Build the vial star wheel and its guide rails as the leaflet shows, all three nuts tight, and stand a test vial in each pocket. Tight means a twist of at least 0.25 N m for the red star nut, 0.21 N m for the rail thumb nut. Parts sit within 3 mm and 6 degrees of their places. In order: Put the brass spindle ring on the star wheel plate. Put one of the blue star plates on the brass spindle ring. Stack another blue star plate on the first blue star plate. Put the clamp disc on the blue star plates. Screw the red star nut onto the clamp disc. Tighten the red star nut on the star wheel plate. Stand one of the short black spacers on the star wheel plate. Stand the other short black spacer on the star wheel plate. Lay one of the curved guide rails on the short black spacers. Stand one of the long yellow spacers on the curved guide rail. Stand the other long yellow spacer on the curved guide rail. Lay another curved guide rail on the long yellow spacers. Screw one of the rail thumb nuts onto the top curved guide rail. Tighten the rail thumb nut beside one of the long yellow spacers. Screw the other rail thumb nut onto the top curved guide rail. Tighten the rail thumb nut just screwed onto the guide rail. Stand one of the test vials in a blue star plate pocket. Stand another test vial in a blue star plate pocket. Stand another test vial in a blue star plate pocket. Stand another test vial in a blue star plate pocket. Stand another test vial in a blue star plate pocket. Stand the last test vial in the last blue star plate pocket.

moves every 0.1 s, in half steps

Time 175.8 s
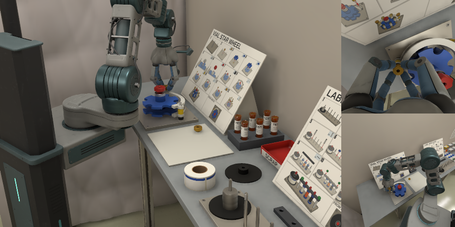C523 R492645667500600500419500441024t500479657i521500656m500522657r478500657e469551605

R500498500500614498500i489500495m500487494r512500494
R500498500500618500500r511500495
R500498500500620500500e496506498
R500498500500620500500
R500498500500620500500
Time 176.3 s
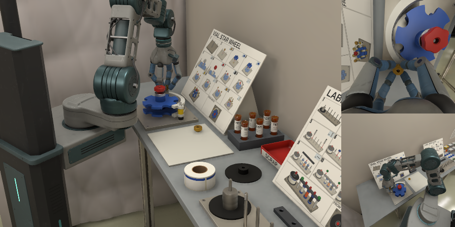C523 R492645667500600500409500541024t500479657i521500656m500521657r478500657e468551605

R502498500500618500500
R502498500500618500500e496508498
R500498500500620500500
R502498500500620500500
R502498500500618500500
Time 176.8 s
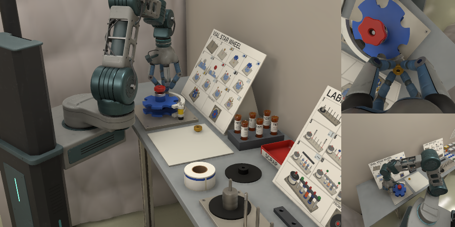C523 R492646667500600500492500600024t500479657i521500656m500521657r479500657e468553605

R502498500500618500500
R502498500502620500500
R502498500502620500500e496508496
R502498500500620500500
R502498500500620500500
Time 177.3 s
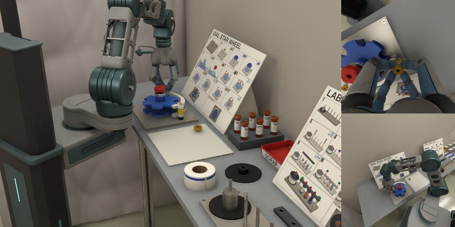C523 R492646667500600500584500554024t500479657i521500656m500521657r479500657e467554605

R502498500500618500500
R502498500502618500500
R502498500500620500500e494508497
R502498500500620500500
R502498500500620500500
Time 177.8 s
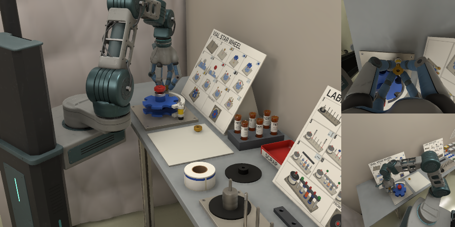C523 R492646667500600500588500452024t500479657i521500656m500521657r479500657e466555605

R502498500502618500500
R502498500502618500500
R500498500500620500500e494508499
R500498500500612500500
R500498500500572498500i490499496r511499495
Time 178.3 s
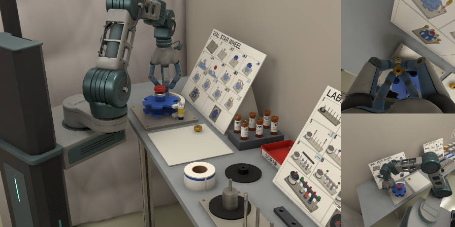C523 R492646667500600500502500400024t500479657i521500656m500521657r478500657e465556605

Rt500508496i490499495r511499495
R500498500500504500500i490499495r511499495
Rt500507497i491499496m501490495r510499496
Rt500505498i494499498m500492497r507499497
Rt500502499i497499499m500496499r504499499
R502498500500498500500t500501500i499500500m500499500r501500500
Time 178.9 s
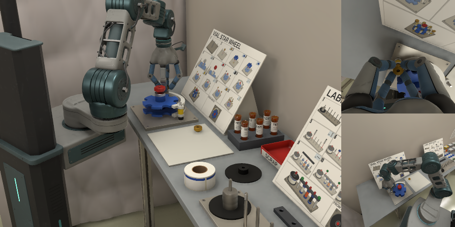C523 R492646667500600500490500401024t500479657i521500657m500522657r478500657e465556605

R502498500500492500500t500498500i502500500m500502500r498500500
R500500500500482500500t500496500i504500500m500504500r496500500
R500500500500454500500t500495499i505500499m500504499r496500499
R500500500500416500500i503500500
R500500500500390500500t500497500i502500500m500503500r498500500e502498500
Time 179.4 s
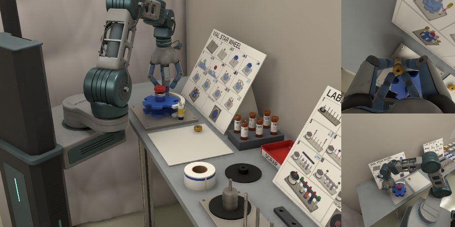C523 R492645667500600500524500403034t500474656i526500656m500526657r474500657e466555605

R500500498500382500500t500498501i502500501r498500501
R498500500500380500500i502500501
R500500502500380500500i502500501
R502502500498380500500m500501500r499500500e502498502
R500500500500380500500i501500500
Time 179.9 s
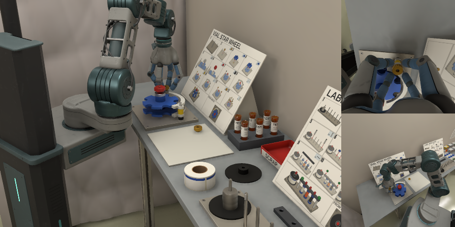C523 R492646667500600500597500475038t500472657i528500657m500528657r472500658e467554605

R498498500500380500500i501500500
R500500500500380500500
R500500500500380500500
R500500500500382500500e502500502
R500500500500382498500
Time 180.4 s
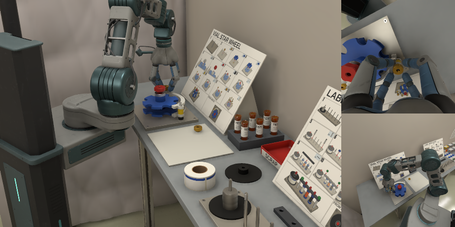C523 R492645667500600500568500573038t500472657i529500657m500529657r471500658e467553605

R500500500500380498500
R500498500500380500500
R500500500498380500500e500500502
R500500500498380500500
R500500500500380498500
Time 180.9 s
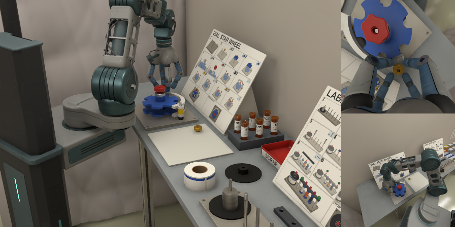C523 R492645667500600500467500594038t500472657i529500657m500529657r471500658e468552605

R500500500500380500500
R500500500500380500500
R498500500500380500500e500500500
R500500500500382498500
R500500500500380498500
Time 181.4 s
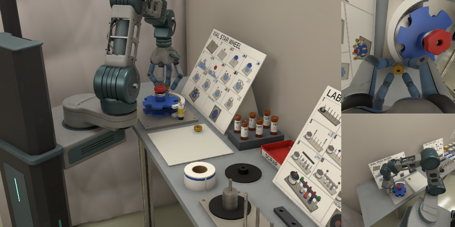C523 R492646667500600500401500515038t500472657i529500657m500529657r471500658e468551605

R500500500500380500500
R500500500500380500500
R500498500500380500500
R500500500500406500500e498504500
R500500502500452500500
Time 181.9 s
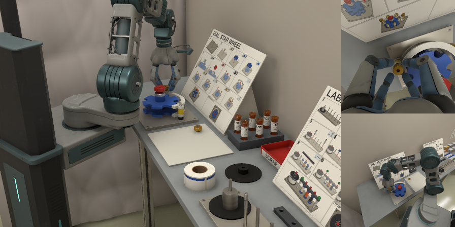C523 R492646667500600500435500424038t500472657i529500657m500529657r471500658e469551605

R500500498
hold
hold
Rt500505500i495500500m500496500r505500500
R500500500500502500500
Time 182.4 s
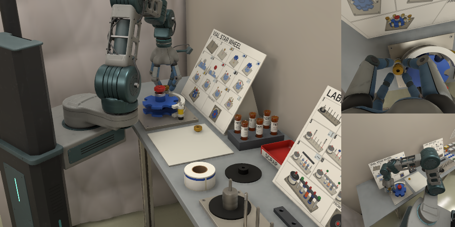C523 R492646667500600500440500420037t500472657i528500657m500528657r472500658e469551605

Rt500505500i495500500m500496500r505500500
R500500500500506500500t500504500i495500500m500495500r505500500
R500500500500518500500t500503500r504500500
R500500500500536500500t500502499i496500498m500497499r504500498
R500500500500570500500t500505497i492500496m500493496r508500496
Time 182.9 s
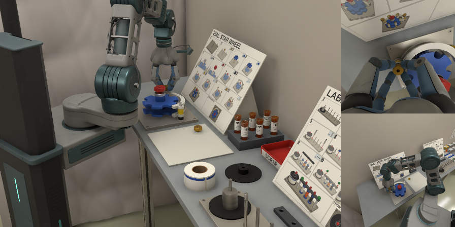C523 R492646667500600500430500429026t500478658i522500658m500523658r477500658e469551605

R500500500500600500500t500506497i491500496m500491496r510500495
R500498500500616500500t500506497i490500495m500490495r511500495
R500498500500620500500t500507497i489500495m500489495r512500494
R500498500500620500500r513500494e496508498
R500498502500620500500i489500495
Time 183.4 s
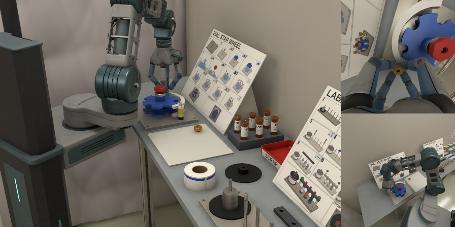C523 R492646667500600500402500520024t500479656i521500657m500522657r478500657e468551605

R500498500500620500500
R500498502500620500500
R500498502500620500500
R500498502500620500500e496506498
R502498502500618500500
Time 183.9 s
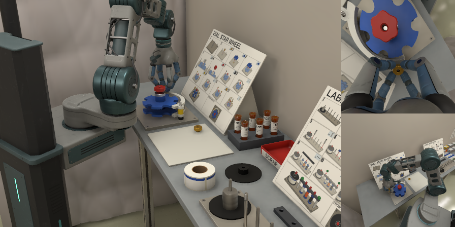C523 R492646667500600500472500596024t500479657i521500657m500522656r479500657e468552605

R502498500500618500500
R502498500500620500500
R502498500502620500500
R502498500502620500500e496508496
R502498500500620500500
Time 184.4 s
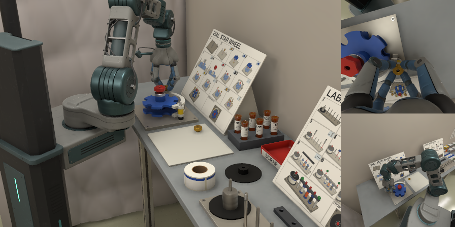C523 R492646667500600500571500571024t500479657i521500657m500522656r479500657e467553605

R502498500500620500500
R502498500500620500500
R502498500502620500500
R502498500502620500500e494508497
R502498500500620500500
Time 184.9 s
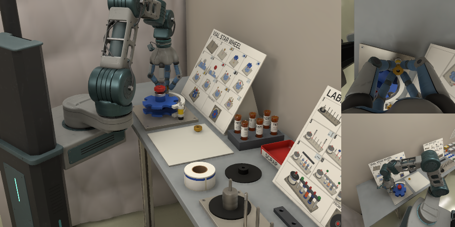C523 R492646667500600500596500471024t500479657i521500657m500522656r478500657e467554605

R502498500500620500500
R502498500500620500500
R502498500500620500500
R502498500500620500500e494508497
R500498500500612498500
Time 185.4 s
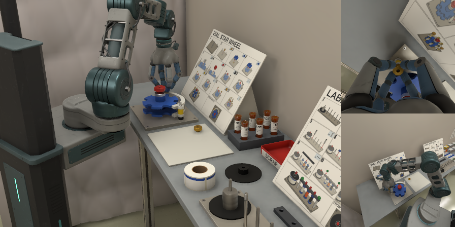C523 R492646667500600500530500405024t500479657i521500657m500522656r478500657e466556605

R500498498500572498500
R500498500500528500500
hold
Rt500506498i491499496m500491496r510499496
Rt500504498i493499497m500493497r508499497
Ri493499497r508499497
Ri493499497r508499496
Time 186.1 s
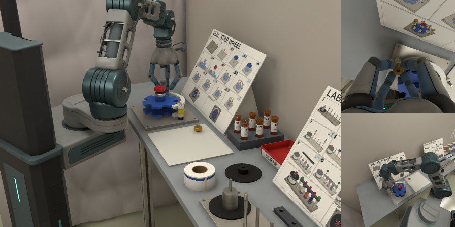C523 R492646667500600500487500401024t500479657i521500657m500522657r478500657e465556605

R500496500i493499497m500493497r509499496
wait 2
Rt500503499i494499498m500495498r506499498
R500496500500496500500t500501499i498500499m500498499r502500499
R500496500500486500500t500499500i501500500m500501500r499500500
R500498500500470500500t500497500i503500500m500503500r497500500
R500498500500436500500t500495500i505500500m500505500r495500500
R500500500500402500500
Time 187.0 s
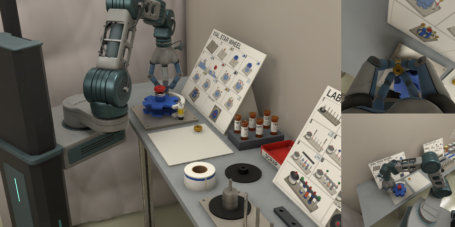C523 R492645667500600500512500401030t500476657i524500657m500525657r475500657e466555605

R500502498500384500500t500497500i504500500e500498498
R500500498500380500500t500498501i503500500m500502500r498500500
R500500500500380500500
R500500502500380500500
R500502500500380500500t500499500
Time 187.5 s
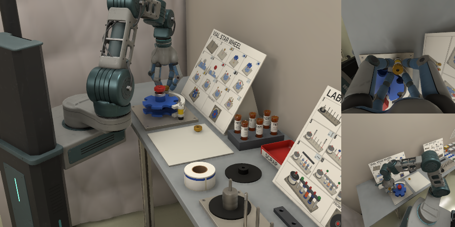C523 R492646667500600500593500462038t500472658i528500657m500528657r472500657e467554605

R500498500500380500500e500500500
R500500500498380500500
R500500500498380500500
R500500500500380500500
R500500500500380500500
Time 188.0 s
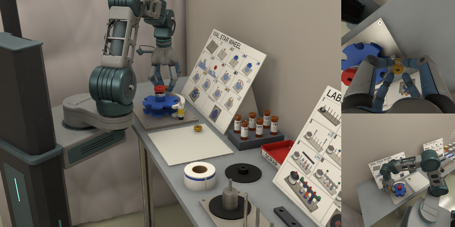C523 R492645667500600500577500564039t500471657i528500657m500528657r471500657e467553605

R500500498500380500500e500500498
R500500502500380500500
R500500500500380500500
R500500502500380500500
R500500500500380498500
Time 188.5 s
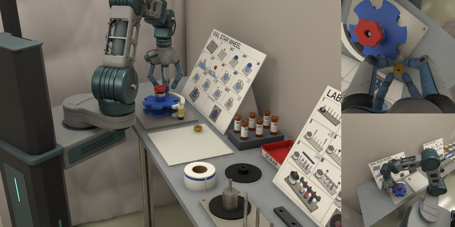C523 R492646667500600500479500598039t500471657i528500657m500528657r471500657e468552605

R500498500500380498500
R500500498498380498500e498502502
R500500500498380500500
R498500500500380500500
R500500500500380500500
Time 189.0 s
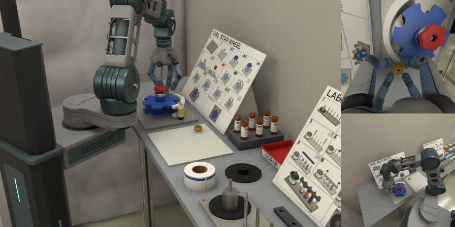C523 R492645667500600500404500527039t500471657i528500657m500528657r471500657e468551605

R500500500500380500500
R500500500500380500500
R500500500500380500500e498502498
R500500500500388500500
R500498498500428500500
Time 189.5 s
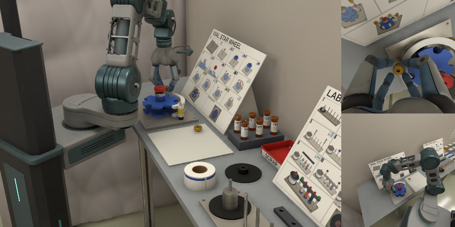C523 R492646667500600500423500436039t500471657i528500657m500528657r471500657e469551606

hold
R500500500
hold
hold
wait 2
R500502500
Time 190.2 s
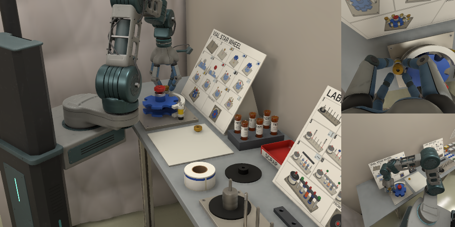C523 R492645667500600500438500421039t500471657i528500657m500528657r471500657e469551605

hold
hold
hold
Rt500505500i496500500m500496500r505500500
hold
Rt500505500i496500500r505500500
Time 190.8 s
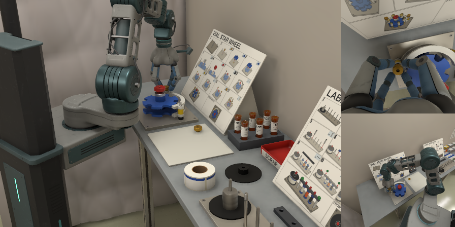C523 R492646667500600500438500421033t500474657i526500657m500526657r474500658e469551606

R500500502500506500500t500505500i495500500m500496500r505500500
R500500502500518500500m500496500
R500500500500536500500i496500500r501500500
R500500500500568500500t500502498i497500498m500497498r505500497
R500500500500600500500t500505497i492500496m500492496r510500495
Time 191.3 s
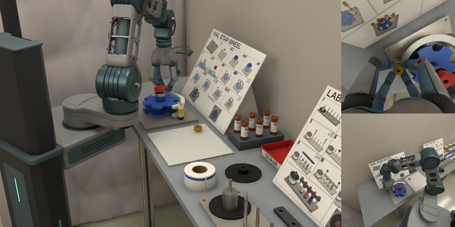C523 R492646667500600500414500449026t500478657i522500657m500523657r477500657e469551606

R500500500500616498500t500506496i491500495m500491495r512500494
R500500500500618498500t500507497i489500495m500489495r512500495e494506497
R500498500500618500500t500507497i489500495m500488495r513500494
R500498500500620500500m500489495
R500500500500620500500
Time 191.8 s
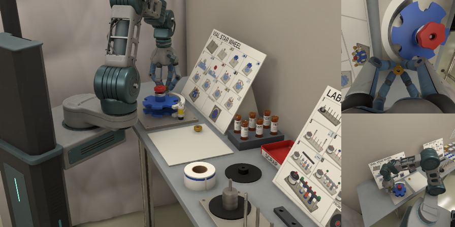C523 R492646667500600500414501551024t500479656i522500657m500522656r479500657e468552606

R500498500500618500500
R500498500502618500500e496506498
R500498500500620500500
R500498500500620500500
R502498502500618500500
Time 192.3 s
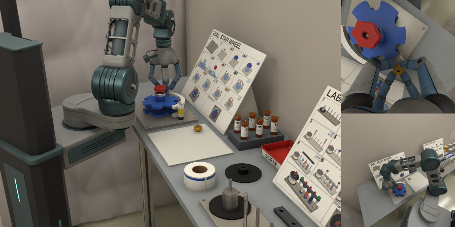C523 R492646667500600499503501600024t500479656i522500657m500522656r479500657e468552605

R500498500502618500500
R500498502502618500500e496508496
R502498502502618500500
R502498500500620500500
R502498500500620500500
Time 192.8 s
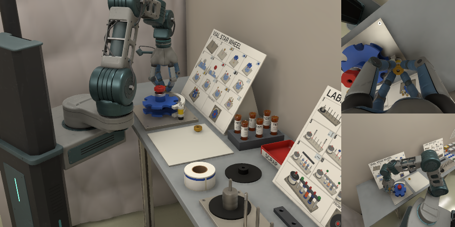C523 R492646667500600499589500545024t500479656i522500657m500522656r479500657e467553605

R502498500500620500500
R502498500502618500500e494508497
R502498500502618500500
R502498500502620500500
R502498500500620500500
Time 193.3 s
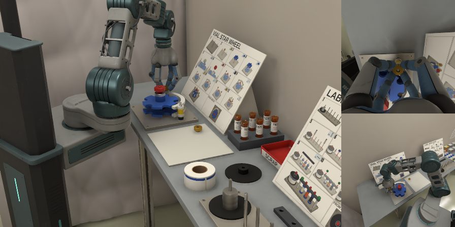C523 R492646667500600500588500453024t500479656i521500657m500522656r479500657e466555605

R502498500500620500500
R502498500500618500500e494510499
R502498500500618500500
R502498500500612498500
R502498500500572500500
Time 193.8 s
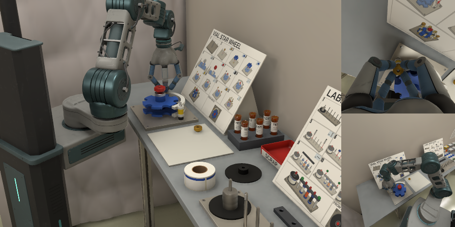C523 R492646667500600500495500400024t500479656i521500657m500522656r479500657e465556605

R502498500500528500500
hold
hold
Rt500505498i491500496m500492497r509500496
R502498500500496500500t500502500i497500499m500497499r503500499
R502498500500486500500t500499500i501500500m500501500r499500500
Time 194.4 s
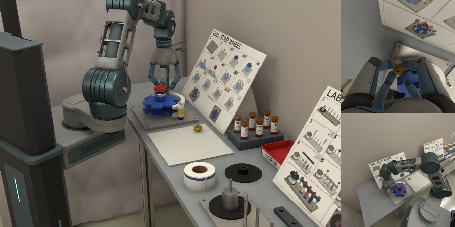C523 R492646667500600500490500400025t500479657i521500657m500522657r478500657e466556605

R500498500500470500500t500497500i503500500m500503500r497500500
R500498498500434500500t500495500i505500500m500504500r496500500
R500500498500400500500t500496500
R500500500500384500500t500497500i504500500r497500500e500498498
R500500502500380500500t500498500m500502500r497500500
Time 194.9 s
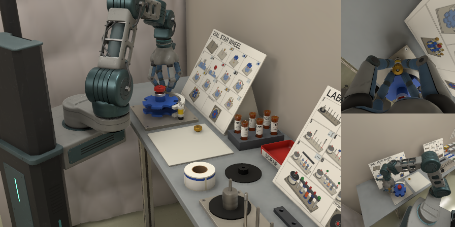C523 R492646667500600500553500415034t500474657i526500657m500526657r473500657e466555605

R500500500500380500500t500498501i502500501
R500500500500380500500m500502501
R500500500500380500500
R500500500500380500500t500499500i501500500e500500500
R500500500500380500500
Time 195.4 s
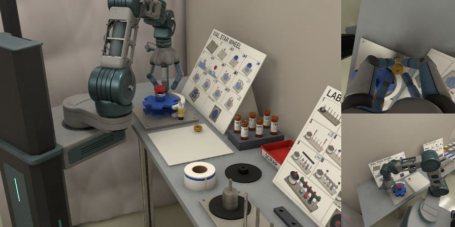C523 R492646667500600500600500507039t500472658i528500658m500529658r471500657e467554605

R500500498500380500500
R500500500498380500500
R500500502498380500500
R500500500500380500500
R500500500500382500500e498500496
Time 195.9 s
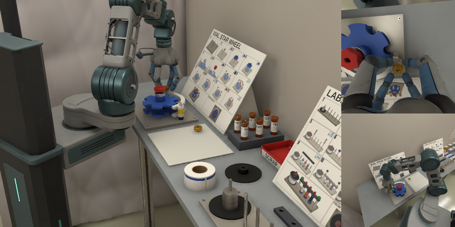C523 R492646667500600500541500591039t500471658i529500657m500529658r471500657e468552605

R500500500500382500500
R498500500500380500500
R500500500500380500500
R500500500500380498500
R500500500500380498500
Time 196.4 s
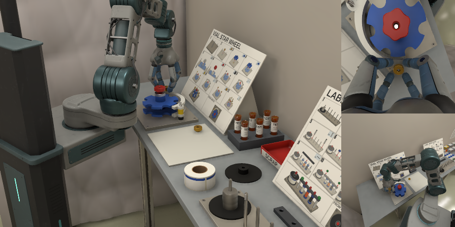C523 R492646667500600500439500579039t500471658i529500657m500529658r471500657e468552605

R500500500500380500500e498502498
R500500500500380500500
R498498500500380500500
R498500502500380498500
R502500500500382498500
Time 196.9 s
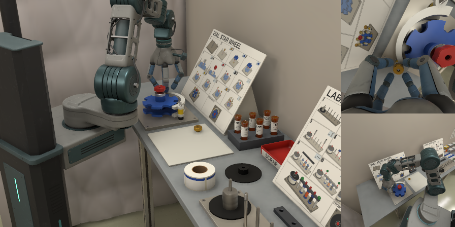C523 R492646667500600500402500483039t500471658i529500657m500529658r471500657e469551605

R500500498500380500500
R500500500500388500500
R500500500500428500500
hold
R500500500500496500500
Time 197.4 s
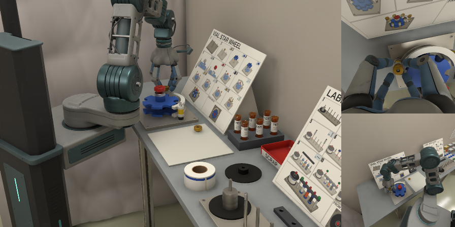C523 R492646667500600500440500420039t500471658i529500657m500529658r471500657e469550606

hold
hold
Rt500505500i495500500m500494500r505500500
R500498498500502500500
Rt500505500i495500500r505500500
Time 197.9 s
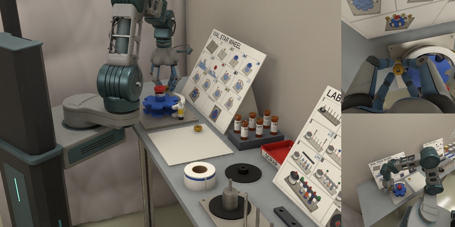C523 R492646667500600500439500420032t500474658i526500657m500525658r474500657e469550606

R500500500500506500500t500505500i495500500m500495500r505500500
R500500500500518500500t500503499i497500499m500496499r503500499e496510498
R500500500500536500500t500507497i490500495m500489495r511500495
R500500500500564500500t500509495i486500493m500484492r515500493
R500500502500590500500i488500494r514500493
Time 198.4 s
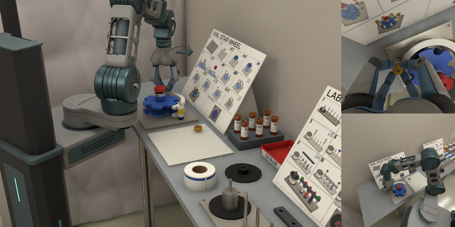C523 R492646667500600500421500439024t500478657i521500656m500522657r478500657e469551605

R500500502500604500500t500509496i487500494m500484492r515500493
R500498500500606500500t500511495i483500492m500481490r519500491
R500498502500606500500t500512494i481500490m500479488r520500489
R500498502500606500500
R502498502500606500500r520500489e496506496
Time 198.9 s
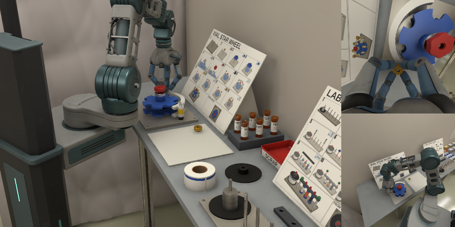C523 R492646667500600500404500529023t500479656i521500656m500521657r479500656e469551605

R502498502500608500500t500513494m500479489
R502498500500608500500i480500490m500478488r521500489
R502498500500606500500
R502498500500606500500
R502498500500606500500
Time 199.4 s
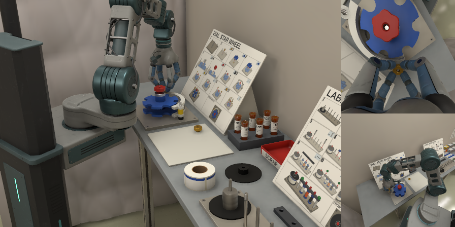C523 R492646667500600500459500591023t500479656i521500656m500521657r479500656e468552605

R502498500500606500500e496508498
R502498500500608500500
R502498500500608500500
R502498500500604500500
R502498500500586500500
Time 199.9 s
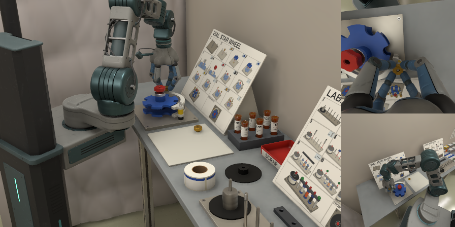C523 R492646667500600500559500581023t500479656i521500656m500521657r479500656e468553605

R502498500500566500500
R502498500500556500500
R502498500500554500500
R502498500500554500500e493506495
R502498500500554500500
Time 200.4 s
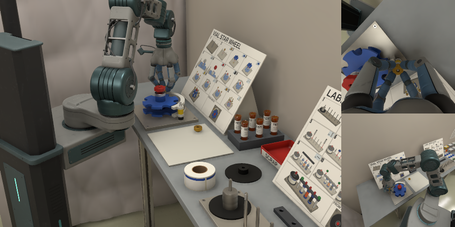C523 R492646667500600500592500539023t500479657i520500656m500520656r479500656e467554605

R500498498500554500500i482500490m500480489r520500489
R500498500500554500500
R500498500500554500500
R500498500500552498500
R500498500500542500500
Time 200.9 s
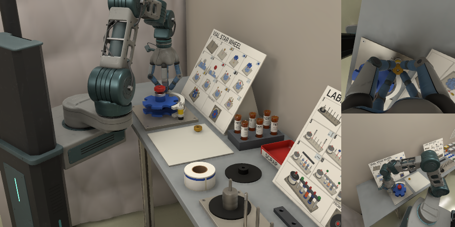C523 R492646667500600500600500493022t500479656i520500656m500520656r479500656e467554605

R500498500500528500500
R500498500500520500500
R500498500500520500500
R500500500500498500500
hold
